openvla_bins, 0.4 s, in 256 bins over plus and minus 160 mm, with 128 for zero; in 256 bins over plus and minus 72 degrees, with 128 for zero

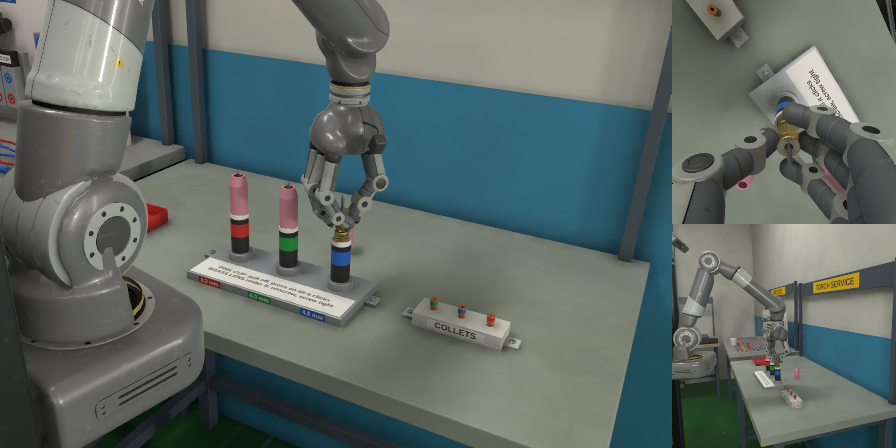R 14 -21 1062, -3 91 41, -92 13 -37, 16, tips 0 -17 176, 30 7 175, 0 23 179, -30 7 175. Camera 570, 3 -91 -41

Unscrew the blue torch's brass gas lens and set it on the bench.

127 129 129 128 117 123 1 128 133 125 128 125 127 128 125 126 128 125 127
